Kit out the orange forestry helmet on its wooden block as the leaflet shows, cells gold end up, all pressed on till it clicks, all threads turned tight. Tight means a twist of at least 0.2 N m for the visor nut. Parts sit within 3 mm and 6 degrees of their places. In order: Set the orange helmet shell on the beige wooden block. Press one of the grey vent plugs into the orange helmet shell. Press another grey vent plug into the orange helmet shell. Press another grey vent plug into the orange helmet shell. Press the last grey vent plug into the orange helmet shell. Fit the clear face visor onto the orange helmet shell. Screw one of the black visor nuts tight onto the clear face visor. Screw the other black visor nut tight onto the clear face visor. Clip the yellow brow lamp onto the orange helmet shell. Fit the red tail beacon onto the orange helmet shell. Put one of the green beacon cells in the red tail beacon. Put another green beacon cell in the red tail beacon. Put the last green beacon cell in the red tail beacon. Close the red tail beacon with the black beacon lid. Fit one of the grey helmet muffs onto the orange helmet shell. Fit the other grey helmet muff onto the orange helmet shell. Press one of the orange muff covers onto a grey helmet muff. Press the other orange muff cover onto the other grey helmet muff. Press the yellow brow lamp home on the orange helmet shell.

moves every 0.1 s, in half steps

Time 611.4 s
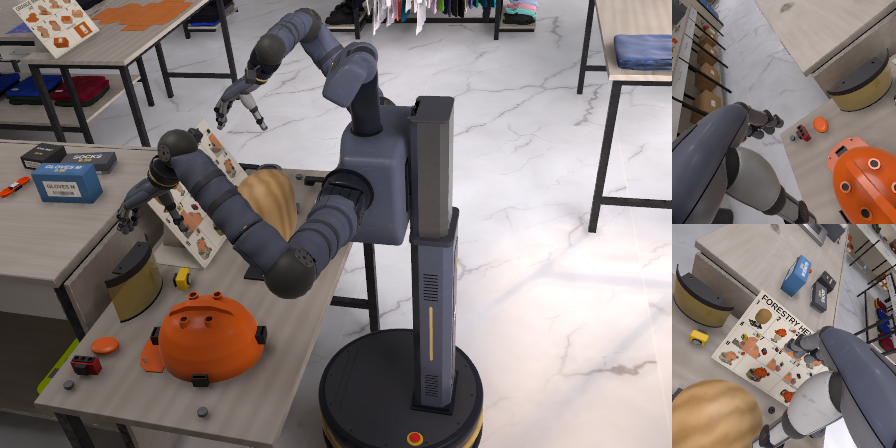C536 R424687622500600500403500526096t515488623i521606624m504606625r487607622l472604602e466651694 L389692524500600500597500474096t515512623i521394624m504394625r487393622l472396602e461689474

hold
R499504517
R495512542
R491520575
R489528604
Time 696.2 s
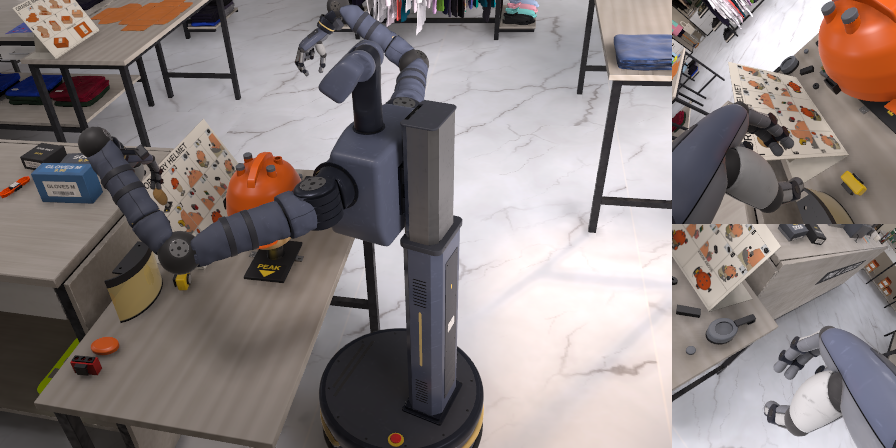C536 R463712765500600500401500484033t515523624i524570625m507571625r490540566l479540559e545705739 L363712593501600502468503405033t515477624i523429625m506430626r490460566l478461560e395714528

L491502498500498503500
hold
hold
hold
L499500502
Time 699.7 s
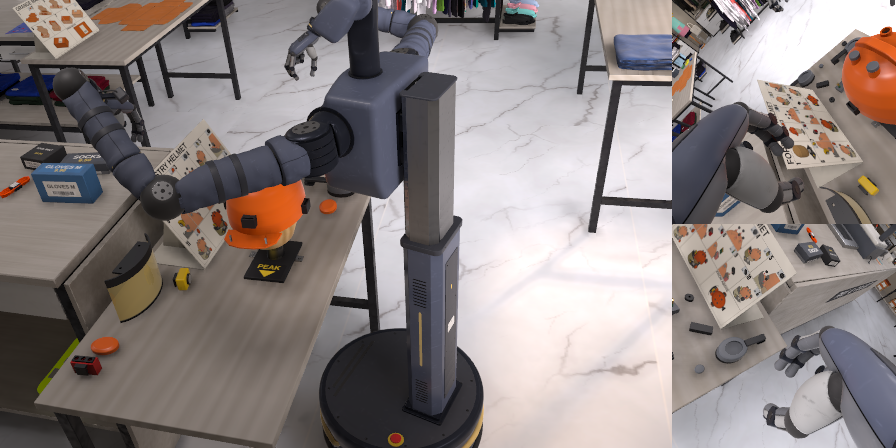C536 R456714752499600500404499473038t515520624i524573625m507574625r490540566l479540559e552678737 L362677593500600503469503405033t515477624i523429625m506430626r490460566l478461560e395678528

R477616451499484502500e496512502
R479616450500486503500e492516501
R480614451500486503500e482524503
R480616451499486502500
R478616454499486504500
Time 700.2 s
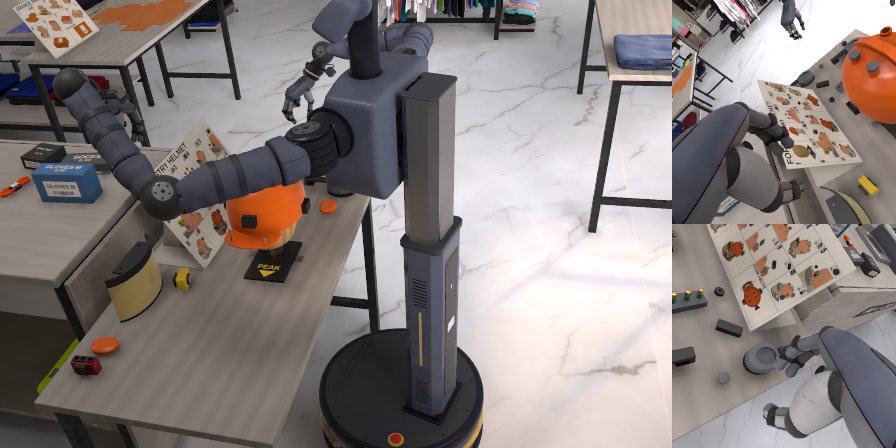C536 R450745739498600499409498460038t515520624i524573625m507574625r490540566l479540559e548684738 L362677593500600503469503405033t515477624i523429625m506430626r490460566l478461560e395678528

R478618454500488503500
R478616457499488502500
R478612460499490502500
R484592469
R491566483502498501500
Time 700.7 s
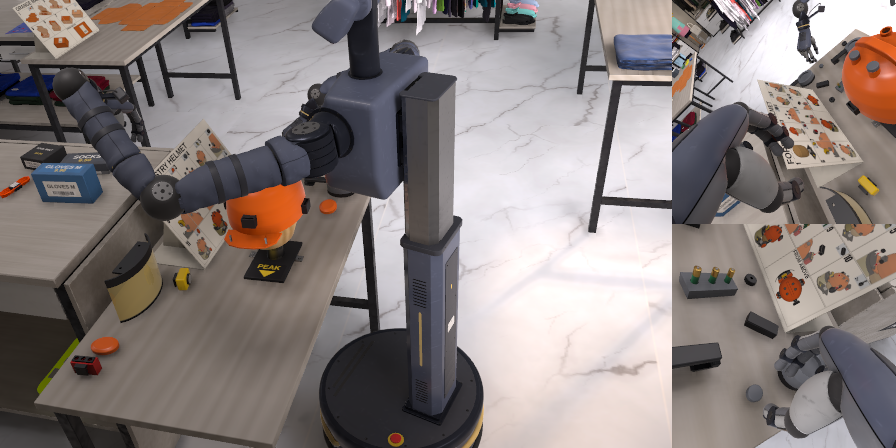C536 R444776728497600498413496451038t515520624i524573625m507574625r490540566l479540559e537697738 L361677593500600503469503405033t515477624i523429625m506430626r490460566l478461560e395678528

R496532492
R500510497
hold
hold
R500518500
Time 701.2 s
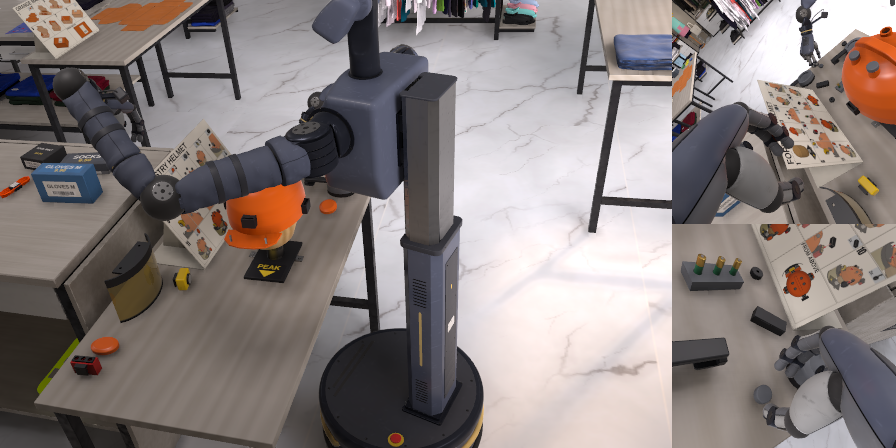C536 R443780727497600498413496451038t515520624i524573625m507574625r490540566l479540559e536699737 L362677593500600503469503405033t515477624i523429625m506430626r490460566l478461560e395678528

R500536500e487512497
R500542500
R499534502500500500500
R501522498
hold
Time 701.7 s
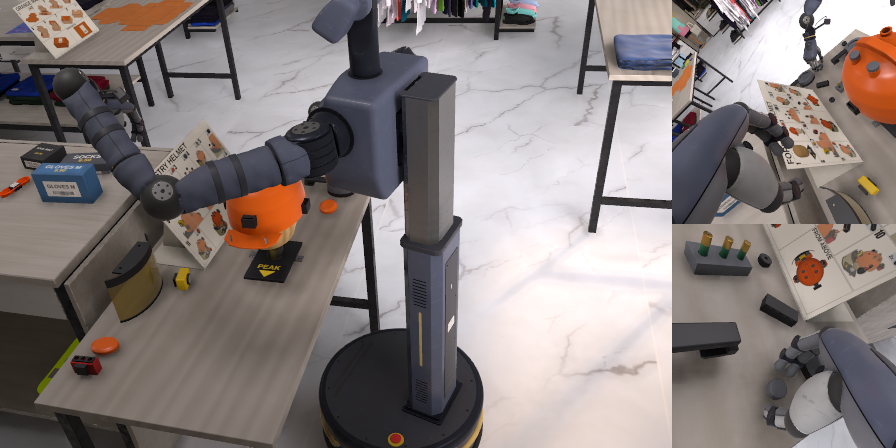C536 R443789727497600498413496451038t515520624i524573625m507574625r490540566l479540559e533703736 L361677593500600503469503405033t515477624i523429625m506430626r490460566l478461560e395678528

hold
Rt500505500i500497500m500497500
Rt500506500i500496500m500496500
Ri500496500
Rt500504500i500496500m500496500
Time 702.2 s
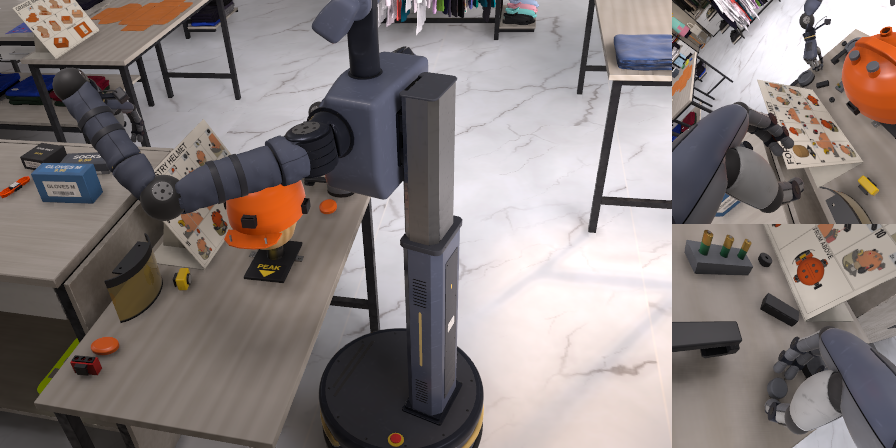C536 R443789727497600498413496451030t515525624i524570625m507570625r490540566l479540559e533703736 L362677593500600503469503405033t515477624i523429625m506430626r490460566l478461560e395678528

Rt500504500i500496500m500496500
Rt500504500i500496500m500496500
Rt500504500i500496500m500496500
Rt499504500i500496500m500496500
Rt499504500i500496500m500496500
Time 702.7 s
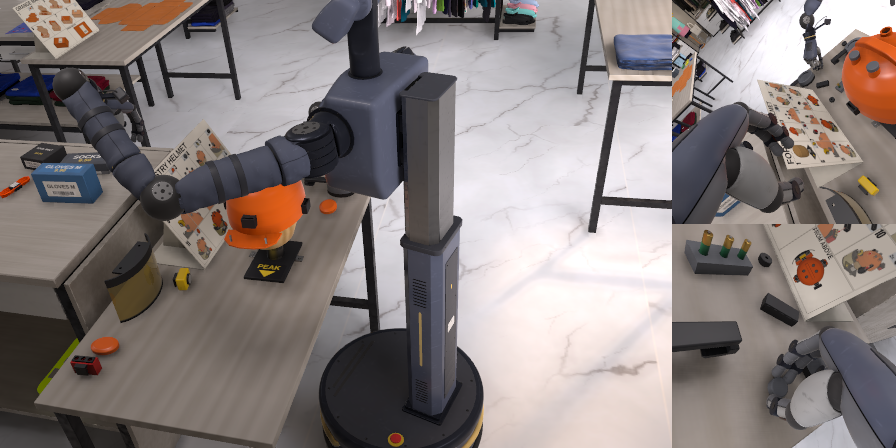C536 R443789727497600498413496451018t515531625i524563625m507564625r490540566l479540559e533703736 L362677593500600503469503405033t515477624i523429625m506430626r490460566l478461560e395678528

Rt500499500i500496500m500501500
Rt500504499i499499500m500499500
Rt501512496i499496498m499495498r500500498l500500498
Rt502517495i499495498m499493498r500500497
Rt502513496m500494498l501500497
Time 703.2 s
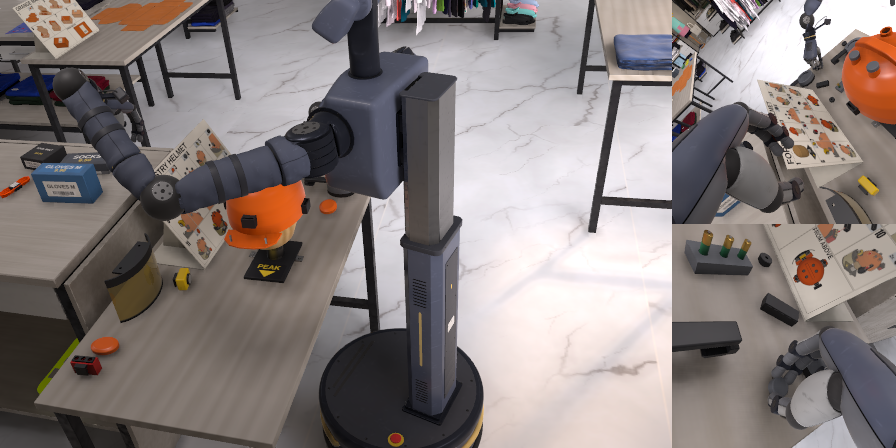C536 R443789727497600498413496451015t515533624i524562625m506564625r490540564l479540558e533703736 L362677593500600503469503405033t515477624i523429625m506430626r490460566l478461560e395678528

Rt501514496i499493498m500493497r500500497
Rt501513496r500500497l501501498
Rl500500498
Rr500500497l500500498
hold
R498496499r500501497l500501498
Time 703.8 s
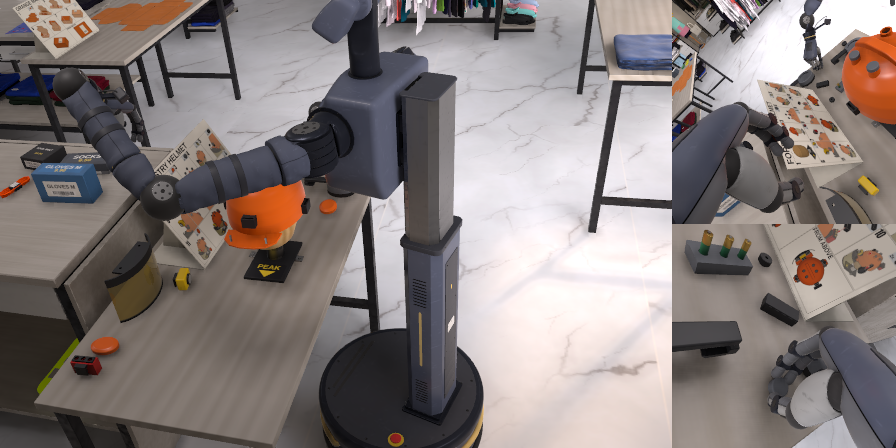C536 R443789727497600498413496451015t515533624i524562625m506563625r490540559l479540554e533703736 L362677593500600503469503405033t515477624i523429625m506430626r490460566l478461560e395678528

R499474494500498500500
R500448484500494500500
R498426455500486500500r500501499l500501498
R496414425498478499500
R496410409498472499500e495466509
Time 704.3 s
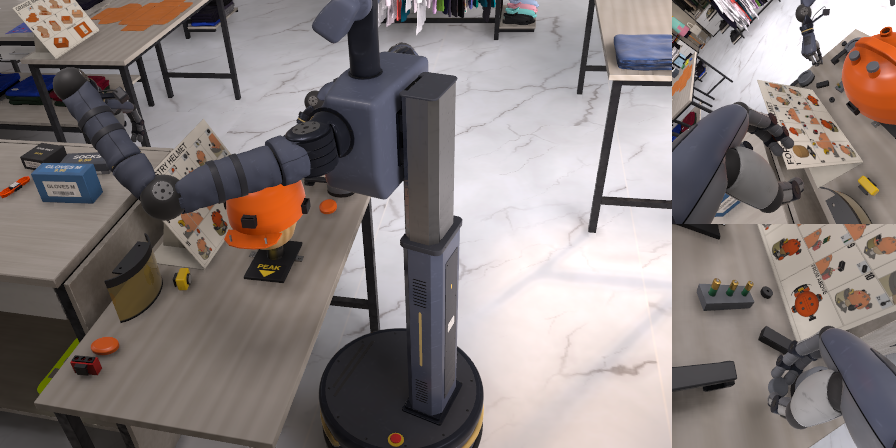C536 R443774718497600498419496442015t515533624i524562625m506563625r490541557l478542551e535697738 L362677593500600503469502405033t515477624i523429625m506430626r490460566l478461560e395678528

R495410407497468498500t501515495i498493498m500492497r500501499
R497410408498462496500t501517494i498492497
R497408408498458496500t501520493i498491497m500491496r500501499
R497406408495456496500
R498404409494456498500t502519493e445480502
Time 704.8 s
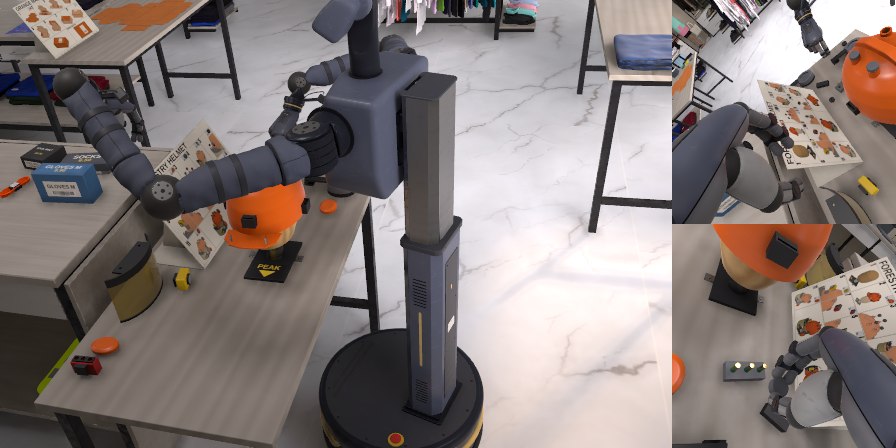C536 R442749693501600496444497417014t515533624i524562625m506563625r490542556l478542551e527691739 L362677593500600503469502405033t515477624i523429625m506430626r490460566l478461560e395678528

R501402412496454499500m499490496e440474501
R503402413497454500500
R501406409499454502500
R502410404499454502500
R500416400499456502500
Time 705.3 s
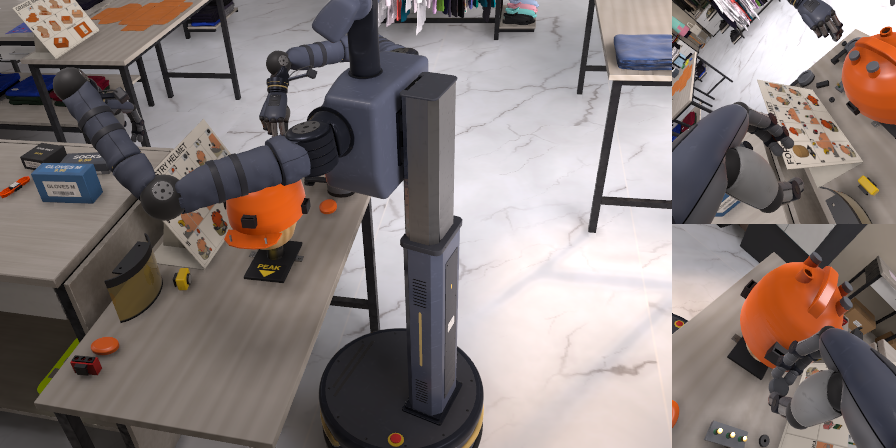C536 R442723668502600495484495401014t515533624i524562625m506563625r490543556l478542551e508685738 L362677593500600503469502405033t515477624i523429625m506430626r490460566l478461560e395678528

R501422396499458502500e397464466
R502430392500460503500
R501436386500464503500
R500446382500468500500
R501464386500474500500
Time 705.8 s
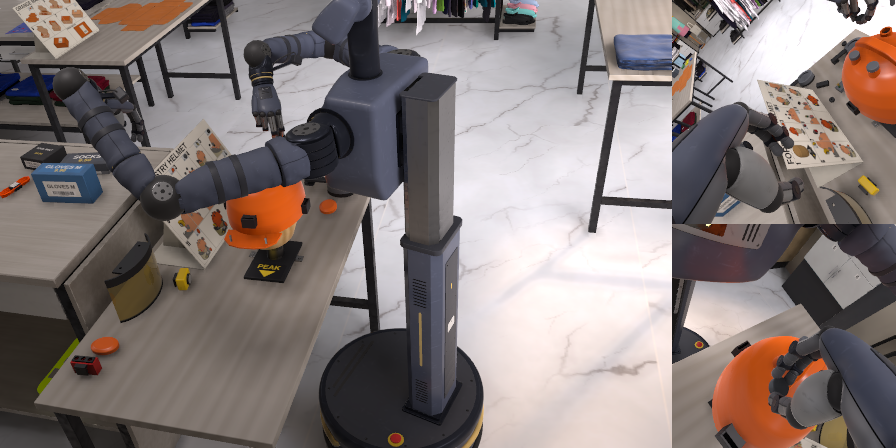C536 R443705638502600497520496402014t515533624i524562625m506563625r490543556l478542551e479676724 L362677593500600503469502405033t515477624i523429625m506430626r490460566l478461560e395678528

R502500420499482502500e442492451
R501530460499490502500e473506476
R502528488e493510492
Re500508500
hold
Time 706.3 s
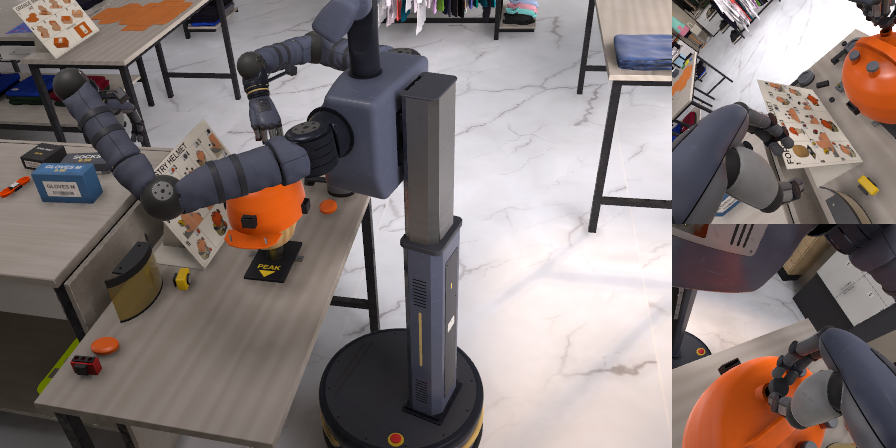C536 R443707626501600496529496404014t515533624i524562625m506563625r490543556l478542551e470675717 L362677593500600503469502405033t515477624i523429625m506430626r490460566l478461560e395678528

hold
R498506496500500497500t501520493i498490497
R497512498i498489496m500489495
Rt501521492
R499504502501500498500t502521492
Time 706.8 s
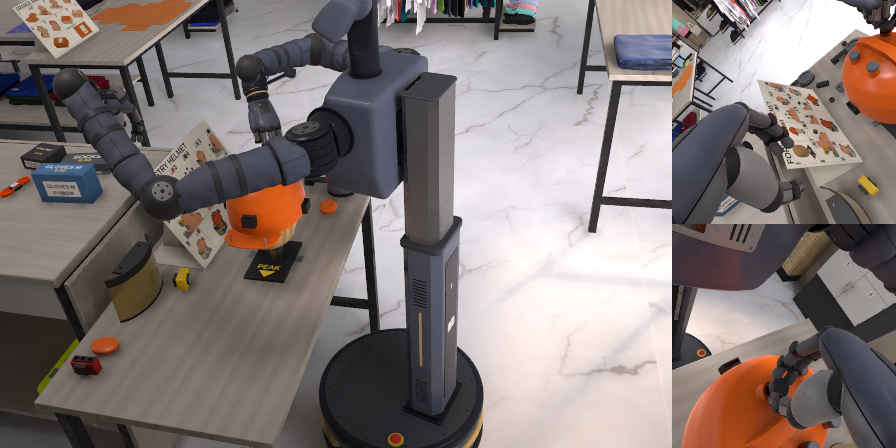C536 R442709626503600496529496404014t514533624i523562625m506563625r490543556l478542551e470677716 L361677593500600503469503405033t515477624i523429625m506430626r490460566l478461560e395678528

R500506500
R501510498500500500500
R503510500499500502500
R502510501499500504500
R502512501499500504500
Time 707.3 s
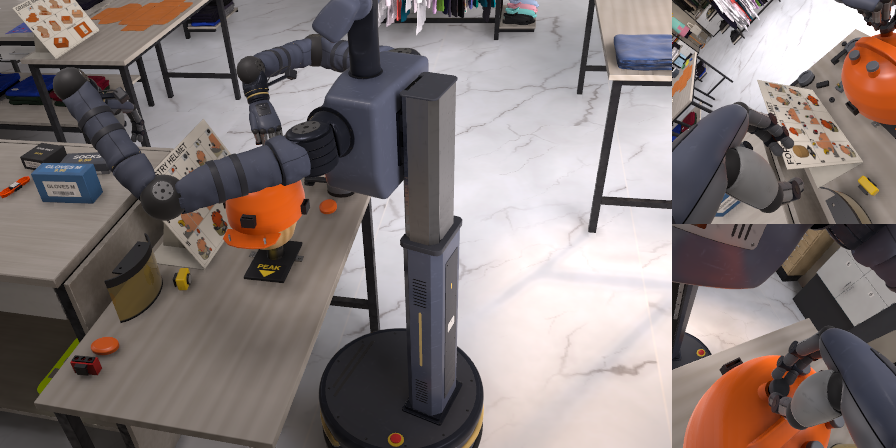C536 R443710626502600496529496404014t514533624i523561624m506563624r490543556l478542551e470678717 L362677593500600503469503405033t515477624i523429625m506430626r490460566l478461560e395678528

R502514501499500504500
R500516500
R500518500500500503500
R499520502499500504500m500491498
R499522502499500507500
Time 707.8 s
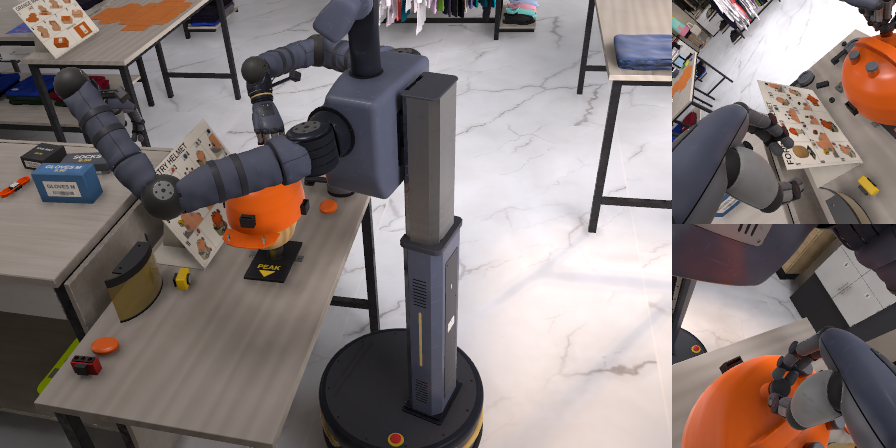C536 R443711626498600494529495404014t515532624i523560624m506562623r490543556l478542551e472679718 L362677593500600503469502405033t515477624i523429625m506430626r490460566l478461560e395678528

R499522502498500512500t503523491i499491497m500491498
R497520500498500512500
R494520501501500498500
R491520498505500481500
R488520498508500473500
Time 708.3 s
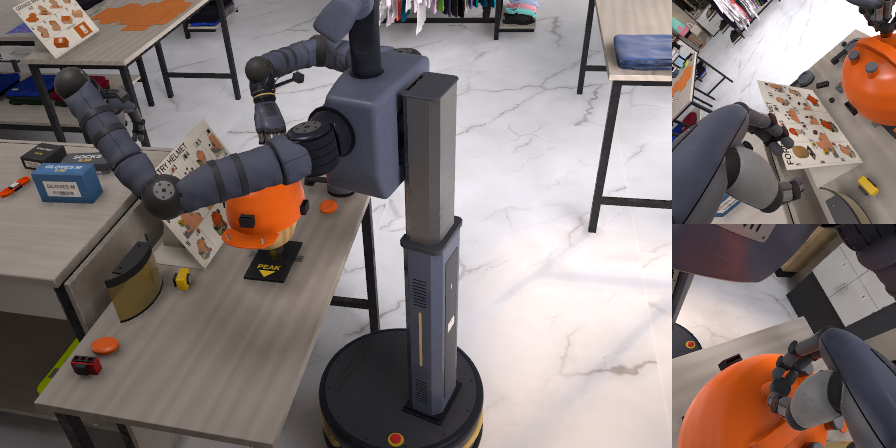C536 R443712626496600494529495404013t516533623i524560624m506562623r490543556l478542551e472679718 L362677593500600503469502405033t515477624i523429625m506430626r490460566l478461560e395678528

R488520498507500478500
R493522499504500495500
R499522502498500512500
R500512503 L499500502
R499504502
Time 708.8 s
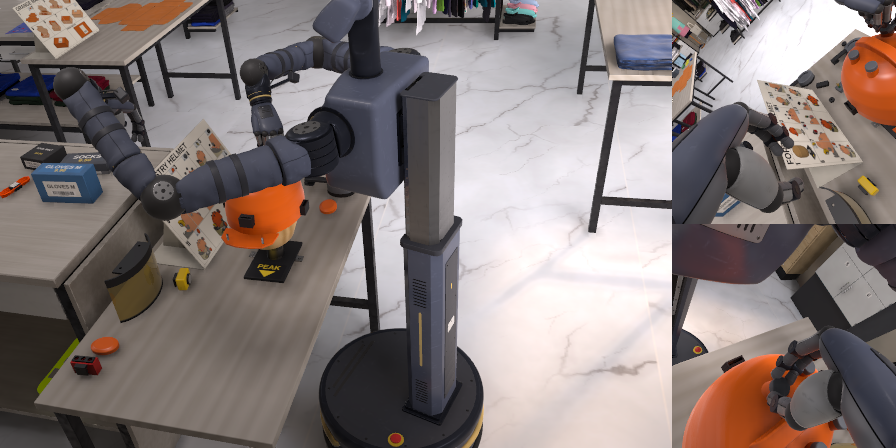C536 R443712626499600495529495404013t517533623i524561624m506562623r490543556l478542551e471680717 L362677593500600503469502405033t515477624i523429625m506430626r490460566l478461560e395678528

R497502500502500497500
R496498499502500494500e495492496
Re497492498
R500500500 L502500501
Rt500515495i498494498m500493497r499501500
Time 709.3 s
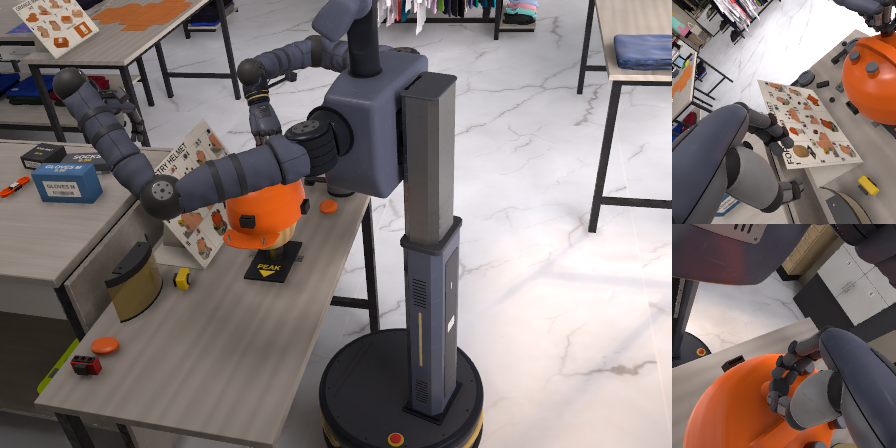C536 R442712626502600496529496404014t516533623i524561624m506563625r490543556l478542551e470678717 L362677593500600503469503405033t515477624i523429625m506430626r490460566l478461560e395677528

hold
Rt500511497i499495499m500494498
Rt500504499i500498499m500498499r501500500
Rt500499500i501500500m500501500r501499500
Rt500499500i500502500m500502500
Rt500497500i500503500m500503500
Rt500496500i500504500m500504500
Rt499493500i500507500m500506500r500498503l500498504
Rm500504500r500498506l500499503
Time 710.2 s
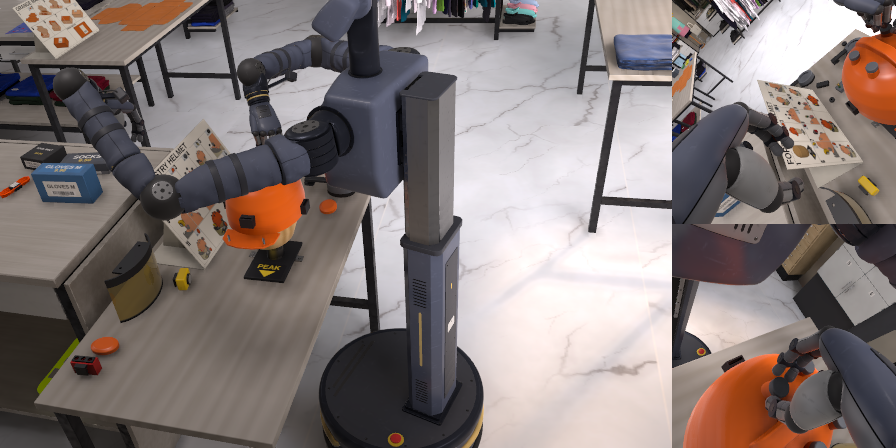C536 R442712626502600496529496404025t516527624i524567625m506568625r491542557l478541552e470678717 L362677593500600503469503405033t515477624i523429625m506430626r490460566l478461560e395677528

Rr499500505l501498506
Ri499501501r499500503
R500498500r500500502l500500503
R500482500r500500502l500500502
R500466500r500500502
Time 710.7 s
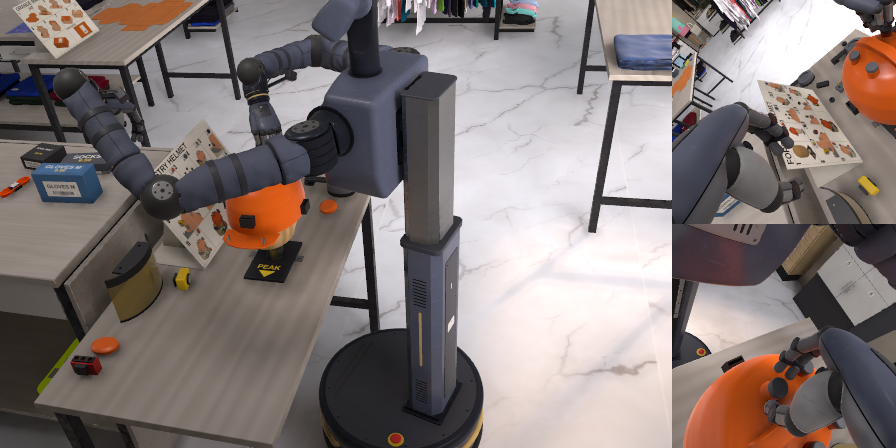C536 R442710626502600496529496404032t516523624i523570626m506570625r490541563l478540558e470677717 L362677593500600503469503405033t515477624i523429625m506430626r490460566l478461560e395677528

R500460500r500500502
R502462501r500500502l501500501
R502476501
R500492500
hold
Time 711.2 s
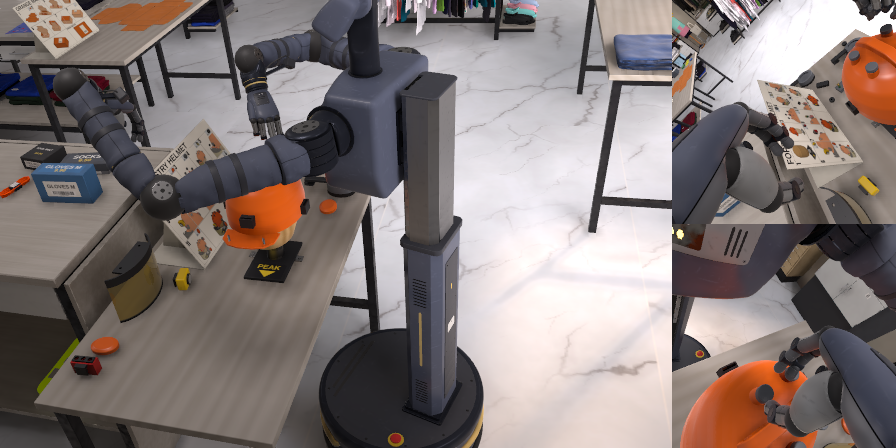C536 R442703626502600496529496404032t516523624i523570626m506570625r490541566l479539559e469674716 L362677593500600503469503405033t515477624i523429625m506430626r490460566l478461560e395677528

hold
R504498524500504500500 L494524501497510500500t500504500i500496500m500495500
R508496550500510500500e540498537 L489550501496522502500t500512500i500487500m500487500
R511494583500520500500e571494559 L482576503496538502500t500514500i500486500m500485500e492520519
R514490608500530500500 L478592505493554502500e490508525
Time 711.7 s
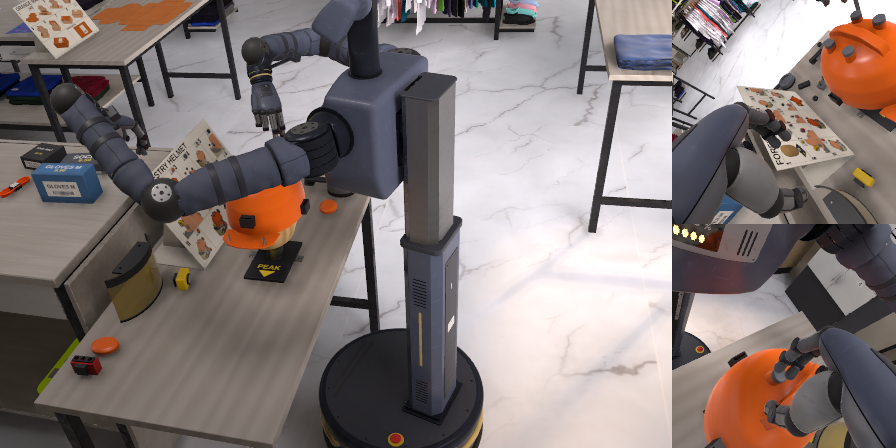C536 R444702639501600496518496402032t516523624i523570626m506570625r490541566l479539559e478673724 L358690593499600500449500414058t515489624i524416625m506416626r490460566l478461560e394680530

R516488618501538498500 L478594505493560505500e488496528
R519490617501542498500 L482586503494562508500e487494533
R517490616503544500500 L484580500494562508500e487484533
R516490618503546500500 L483578499494562508500e487482536
R516490618503546500500 L480578499495562509500e487488538
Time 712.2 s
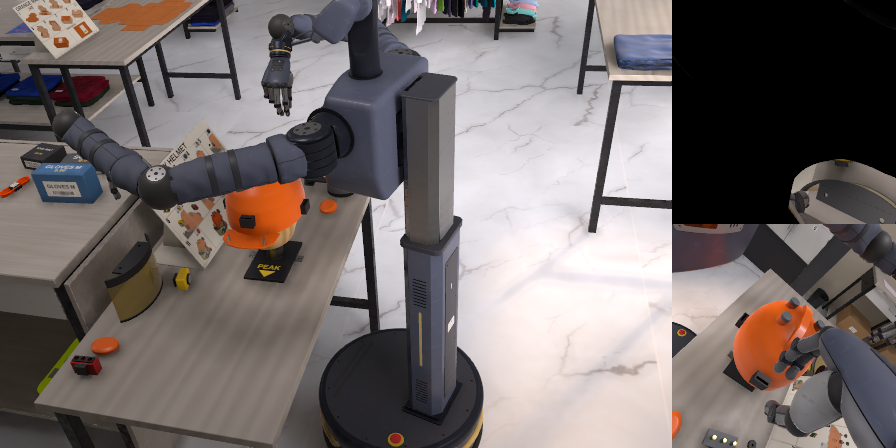C536 R449699671500600497477497403032t516523624i523570626m506570625r490541566l479539559e510673739 L353713593492600496410491457063t515492624i524414625m506414626r490460566l478461560e391678539

R516488618501544498500 L482578501498562509500e493502535
R515490616501540498500 L482582501498562509500e493506535
R514492611501534498500 L483588499498562509500e495510532
R511492588501524498500 L483596499500562510500e496520527
R508492560503514500500 L486602502503558510500e498530522
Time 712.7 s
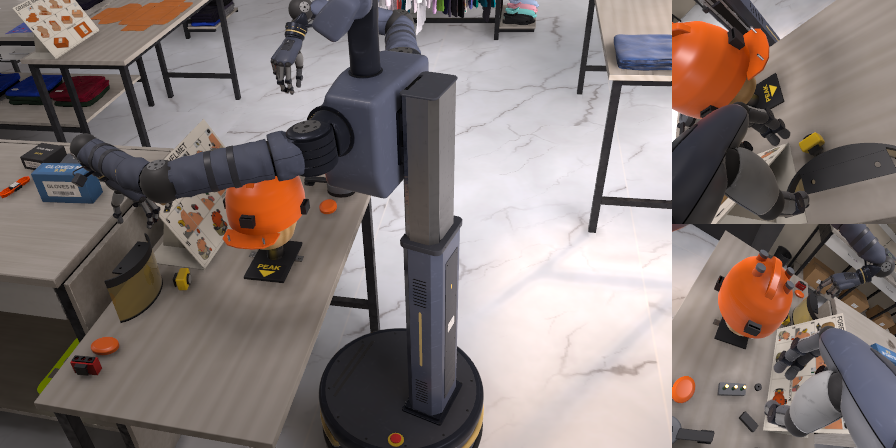C536 R453696699500600497448497415032t516523624i523570626m506570625r490541566l479539559e534673741 L348738594483599502402483513063t515492624i524414625m506414626r490460566l478461560e389680548

R503498531 L490590500502540507500e499530514
L493564499500522503500
L496532499
R501498498
hold
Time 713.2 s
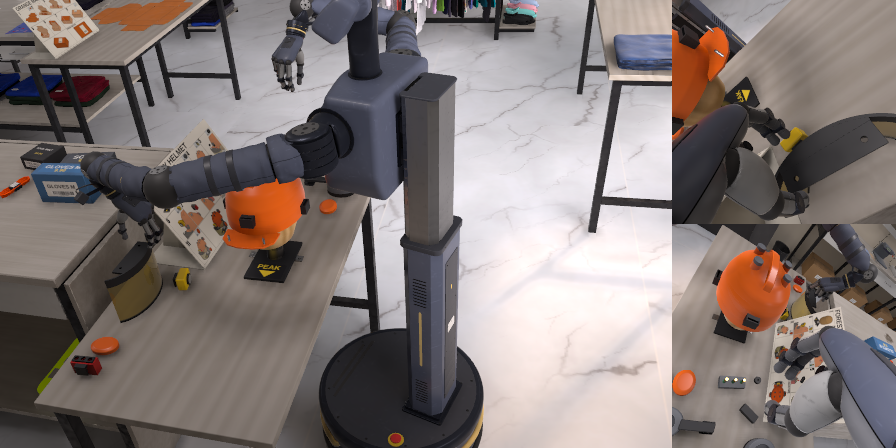C536 R453696702500600498447498415032t516523624i523570626m506570625r490541566l479539559e535673741 L346749594482598505406481528063t515492624i524414625m506414626r490460566l478461560e389685551

hold
L500500500
hold
L499500502
L499500502
hold
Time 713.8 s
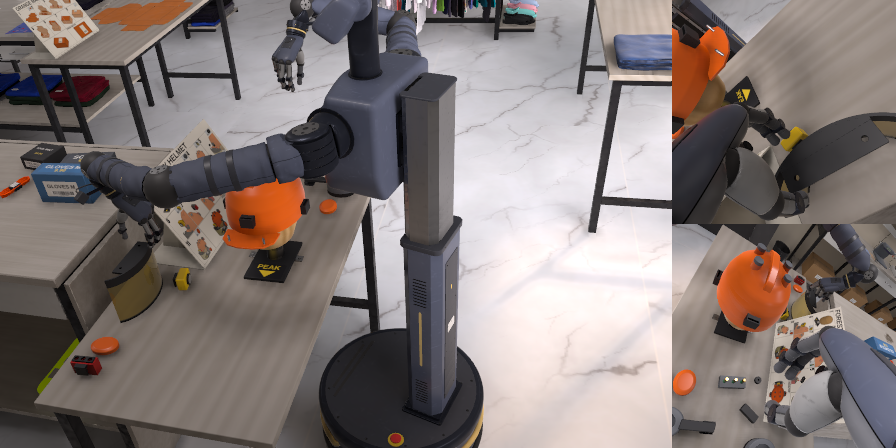C536 R453696702500600498447498415032t516523624i523570626m506570625r490541566l479539559e535673740 L346749594482598505406481527063t515492624i524414625m506414626r490460566l478461560e389685552

hold
L500520500500500503500
L497538500
L496544499
L497536500
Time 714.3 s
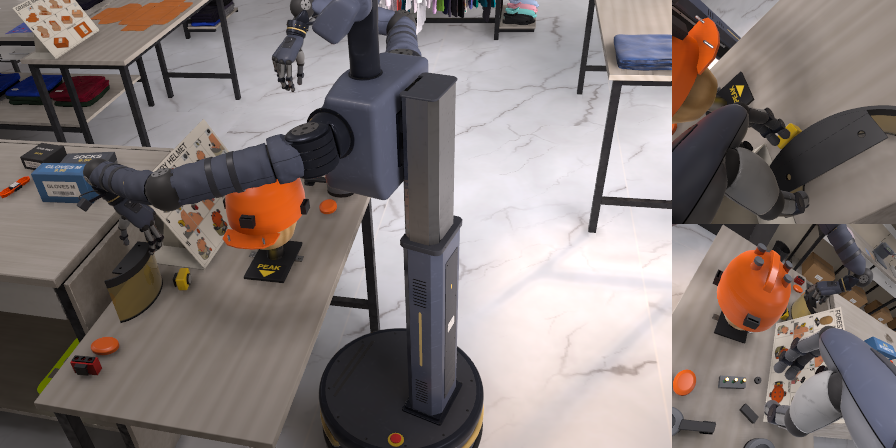C536 R453696702500600498447498415032t516523624i523570626m506570625r490541566l479539559e535673740 L346754594481598505406480527063t515492624i524414625m506414626r490460566l478461560e389688553

L499522502
hold
hold
Lt500494500i500504500m500504500
Li500505500m500505500
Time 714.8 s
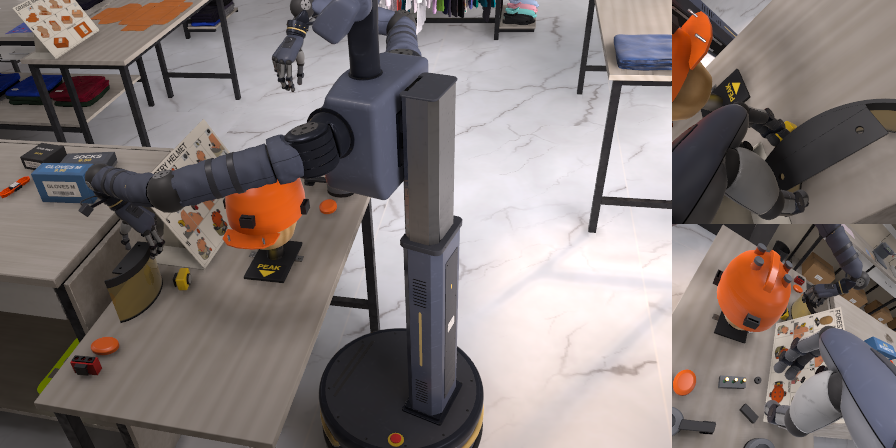C536 R453696702500600498447498415032t516523624i523570626m506570625r490541566l479539559e535673740 L345758595481598505406480527059t515489624i524416625m506416626r490460566l478461560e390690554

Lt500494500i500505500m500505500
Lt500496500i500505500m500505500
Lt500496500i500505500m500505500
Lt500496500i500505500m500506500
Lt500501500i500499500m500506500
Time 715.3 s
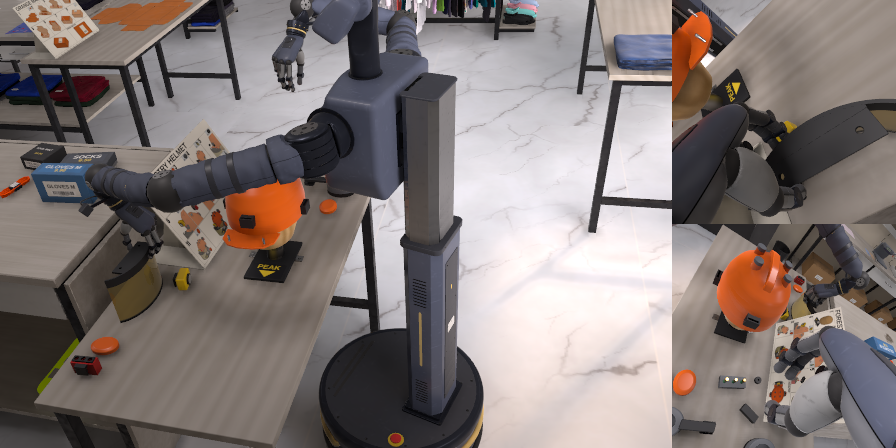C536 R453696702500600498447498415032t516523624i523570626m506570625r490541566l479539559e535673740 L345758595481598505406480527047t515485624i524421626m506424626r490460566l478461560e390690554

Li500499500m500506500
Lm501502500
Lt501482497i499509499m500507497r500500498l501500499
Lt503464491i499518497m500514495r500500497l501500497
Lt504453483i498524494m499521491
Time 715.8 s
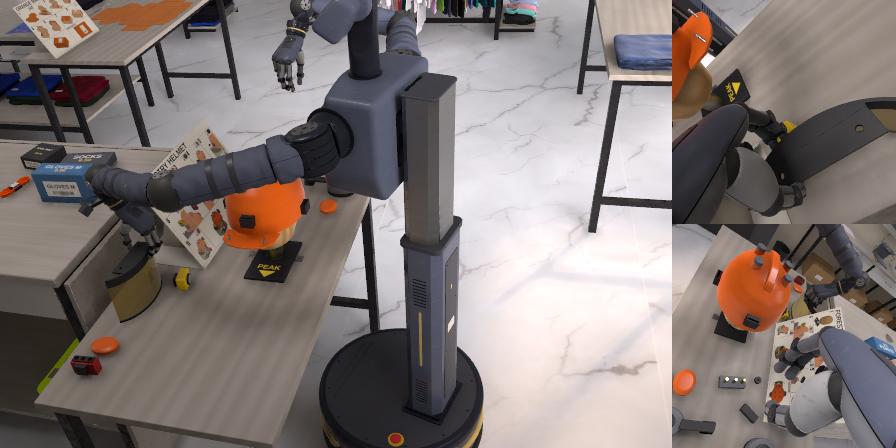C536 R453696702500600498447498415032t516523624i523570626m506570625r490541566l479539559e535673740 L345758595481598505406480527043t516482624i524422625m506427625r490460564l479461558e390690554

Lr500500497l501500497
Lt504455483i498525494m499524491r500500497l501499497
hold
Lr500500497l500500498
Lt505455482l500500498
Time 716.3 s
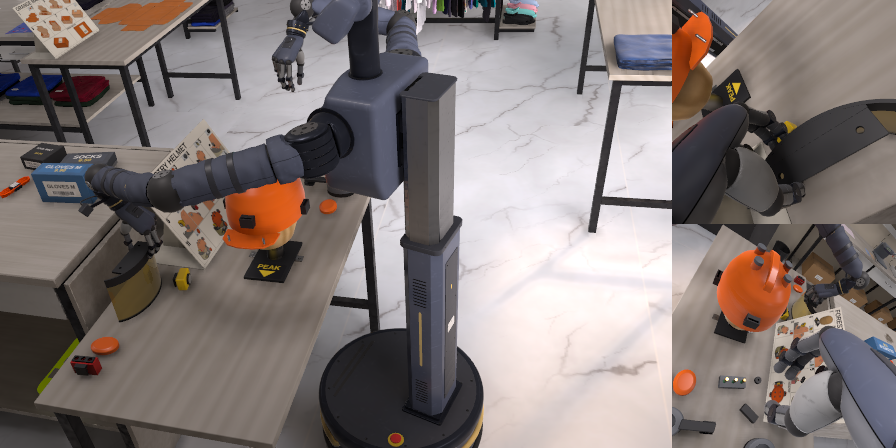C536 R453696702500600498447498415032t516523624i523570626m506570625r490541566l479539559e535673740 L345758595481598505406480527042t515482624i524423625m506427625r490460561l479460554e390690554

L500496497r500499497l500500498
L499478494
L502456488502496501500r500499498l500499498
L503446474503482500500
L501448460504468501500
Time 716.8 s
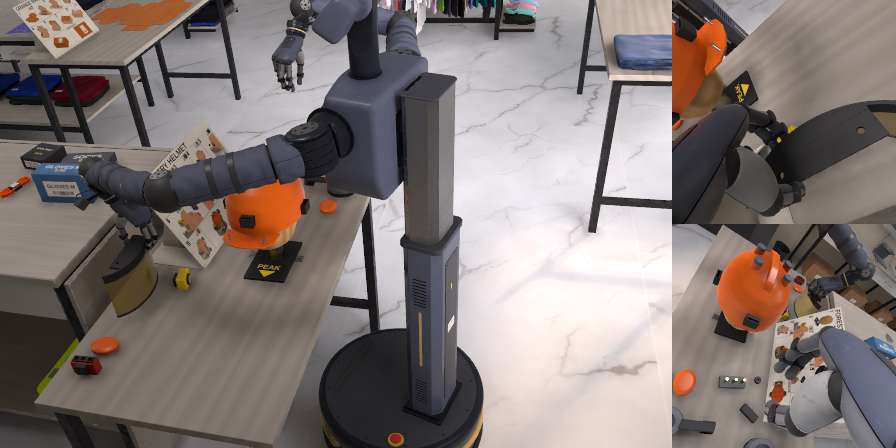C536 R453696702500600498447498415032t516523624i523570626m506570625r490541566l479539559e535673740 L345751592480598505405480522042t515482624i524423625m506427625r490459557l478459551e390687548

L501456457504460501500r500499499l500499499
L501462460503460500500
L500466464503460500500e508482458
L501466467501460498500r500499499
L501466467500460497500
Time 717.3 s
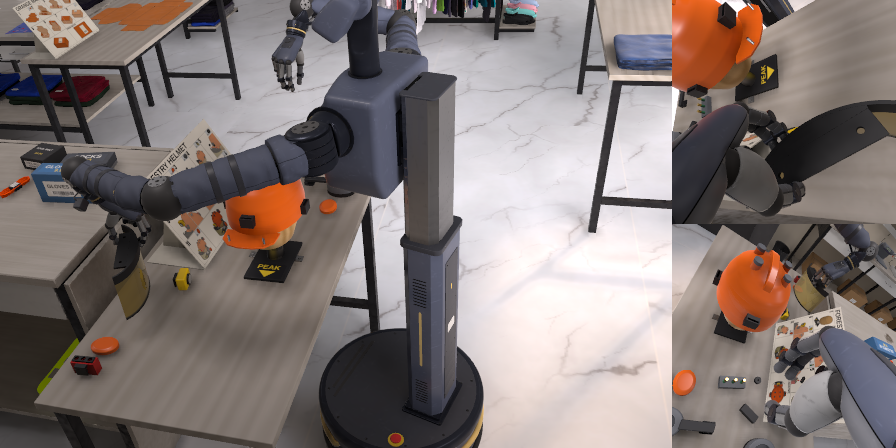C536 R453696702500600498447498415032t516523624i523570626m506570625r490541566l479539559e536673740 L345740580479598499404479481042t515482624i524423625m506427625r490458556l478459551e393682535

L502468466500460497500
L502468463497460498500
L503466461497462498500
L504462463497466498500
L503464464497472500500
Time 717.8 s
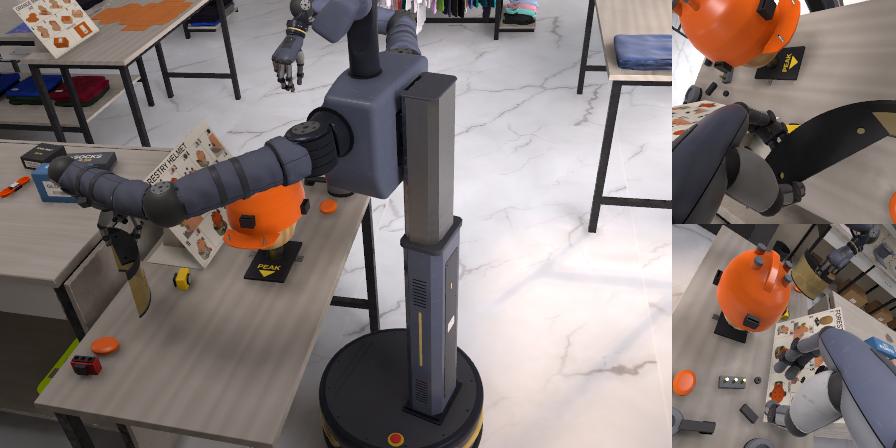C536 R453696702500600498447498415032t516523624i523570626m506570625r490541566l479539559e536673741 L346730569483598491416480449042t515482624i524423625m506427625r490457556l478459550e397680525

L502478478498486499500
L502492494498496499500
hold
L499500502500500500500
hold
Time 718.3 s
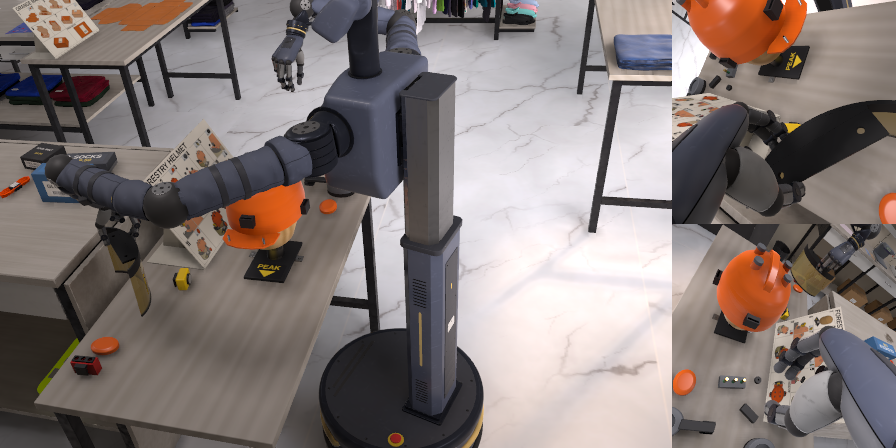C536 R453696702500600498447498415032t516523624i523570626m506570625r490541566l479539559e536673741 L346729568483598489418480446042t515482624i524423625m506427625r490457556l478459550e398679522

B500500503
B500500510
B500500520
B500500528
L501500496 B500500535
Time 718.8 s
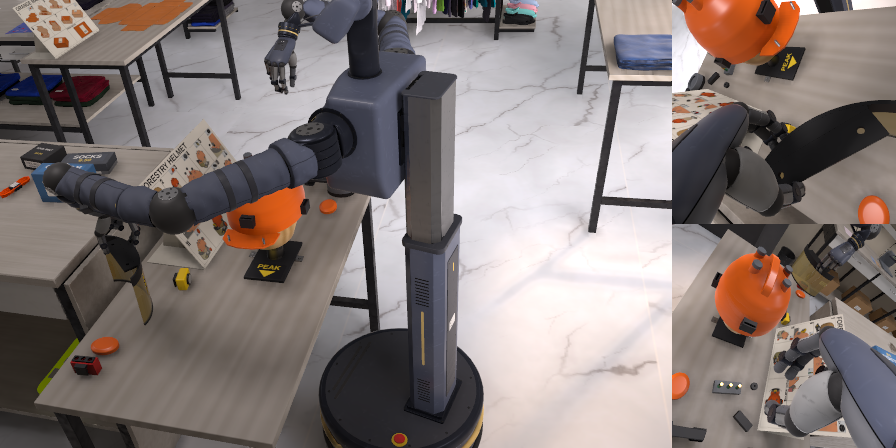C536 R446696698500600498453498412032t516523624i523570626m506570625r490541566l479539559e528673741 L349729557484598488422480441042t515482624i524423625m506427625r490457556l478459550e402679517

R500500497 B500500541
R498500499 B500500548
L501498498 B500500555
B500500561
B500500565
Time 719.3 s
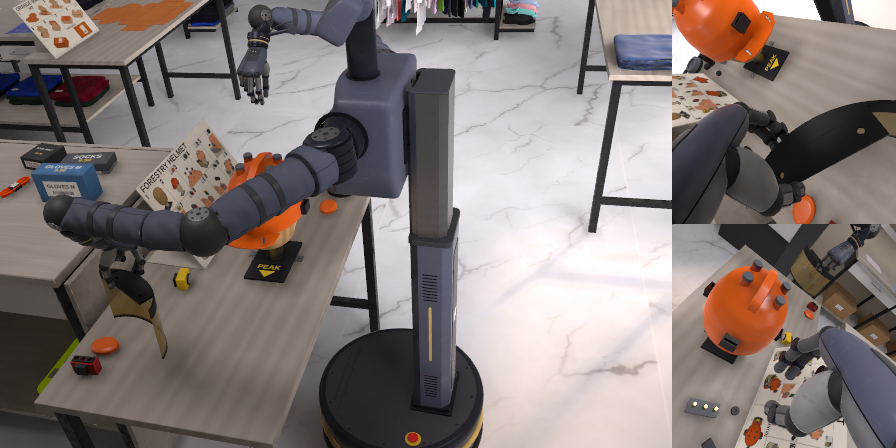C536 R428696682501600498471498404032t516523624i523570626m506570625r490541566l479539559e501673741 L361729524487598485436480426042t515482624i524423625m506427625r490457556l478459550e420679496

B500500570
R501498498 B500500574
L501498498 B500500577
B500500580
B500500582
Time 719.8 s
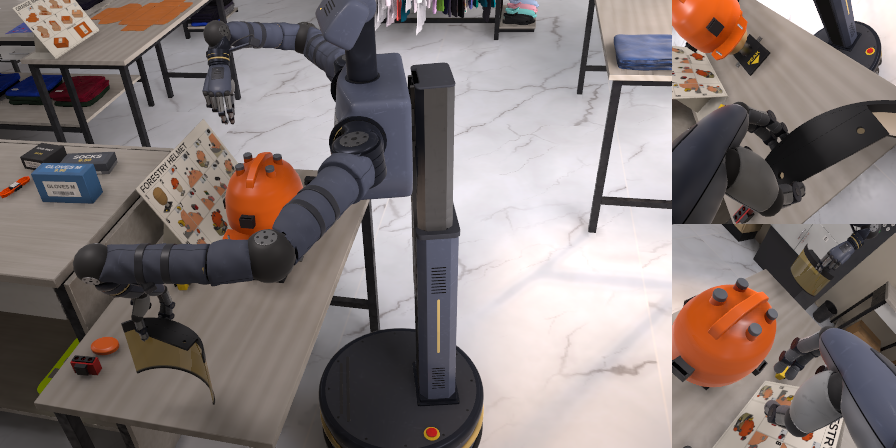C536 R408696653501600498500498400032t516523624i523570626m506570625r490541566l479539559e462673732 L390729483492598482459480411042t515482624i524423625m506427625r490457556l478459550e453679474

R501500498 B500500583
B500500583
B500500583
Li497526493 B500500582
B500500580
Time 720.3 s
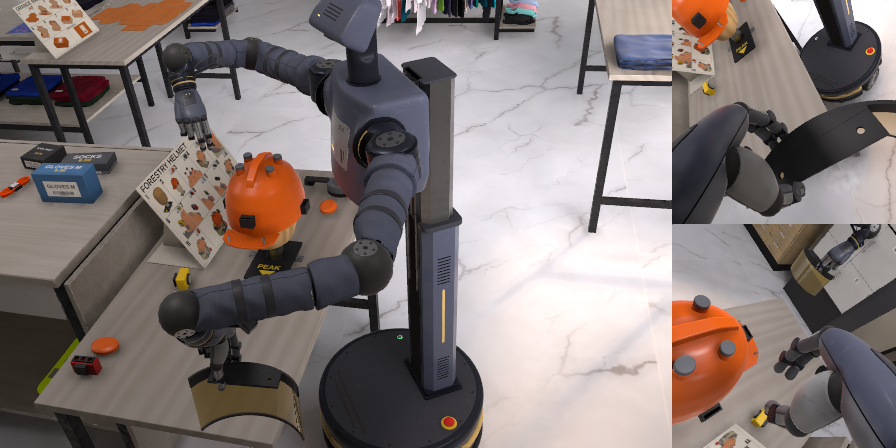C536 R397696618502600499531498405032t516523624i523570626m506570625r490541566l479539559e424673709 L432729450497598481489480403042t515482624i524423625m506427625r490457556l478459550e496679462

B500500577
B500500573
B500500569
R500500503 B500500564
B500500559
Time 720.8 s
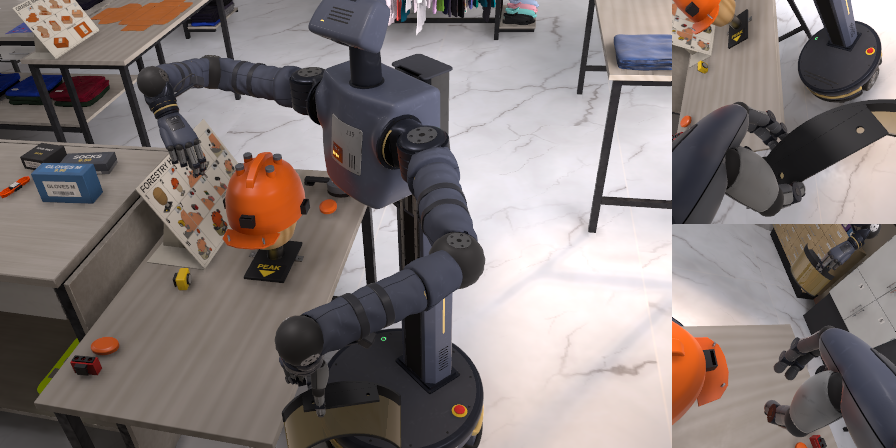C536 R397696587502600499555498416032t516523624i523570626m506570625r490541566l479539559e398673681 L474729434502598481515480403042t515482624i523423625m505427625r490457556l478459550e534679462

B500500553
L499498502 B500500547
L498498503 B500500540
B500500532
R499500504 B500500525
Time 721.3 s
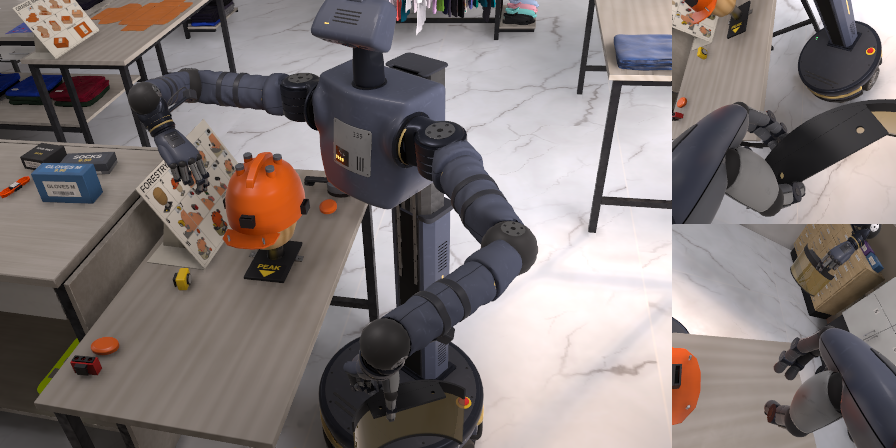C536 R401696569502600500567498426032t516523624i523570626m506570625r490541566l479539559e386673660 L501729430505598481530480407042t515482624i523423625m505427625r490457556l478459550e557679467

B500500517
L496498502 B500500510
B498500503
B492500500
L502498501 B483500499
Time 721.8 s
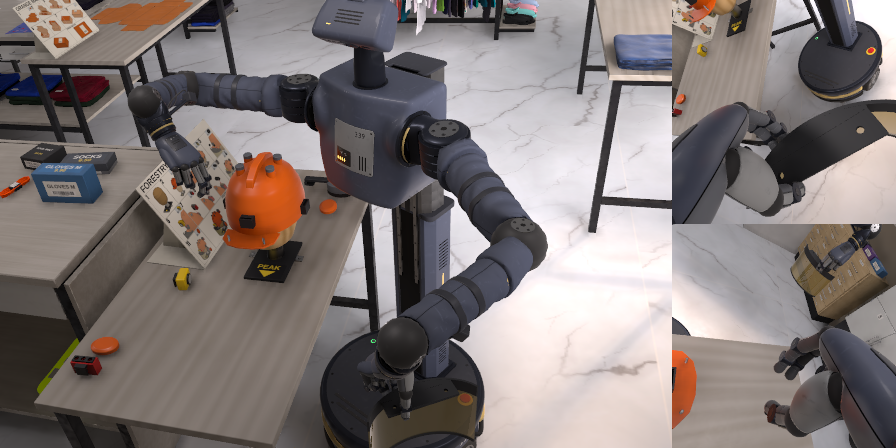C536 R402697567502600500569498428032t516523624i523570626m506570625r490541566l479539559e385673657 L505729431506598482532481407042t515482624i523423625m505427625r490457556l478459550e562679469

B474500499
R507496508 B465500500
B457500500
B450500500
B444500500
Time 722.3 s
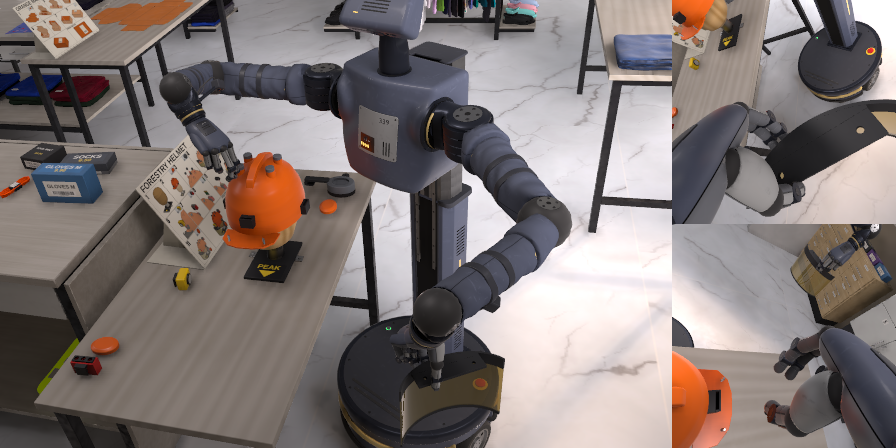C536 R419696583502600500569498428032t516523624i523570626m506570625r490541566l479539559e400673671 L522729447506598481532480407042t515482624i523423625m505427625r490457556l478459550e576679484

B439500500
B435500500
B433500500
B431500500
B431500500
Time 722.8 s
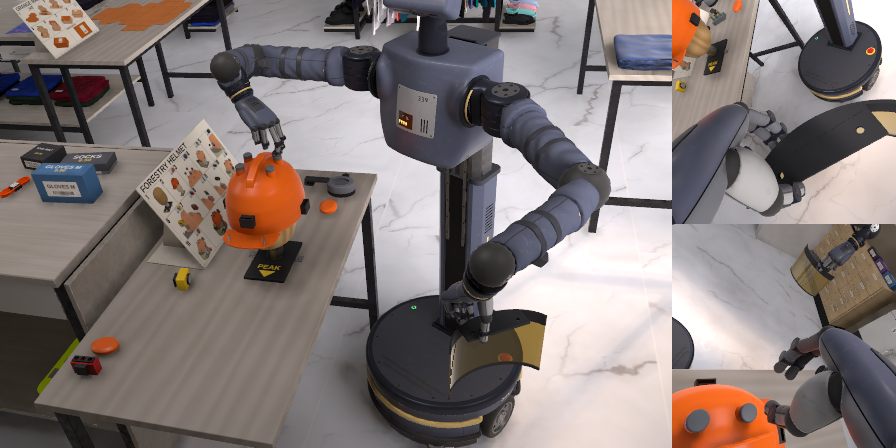C536 R445696609502600500569498428032t516523624i523570626m506570625r490541566l479539559e425673696 L548729472506598481532480407042t515482624i523423625m505427625r490457556l478459550e602679508

B432500500
B435500500
B439500500
R498500499 B444500500
B450500500
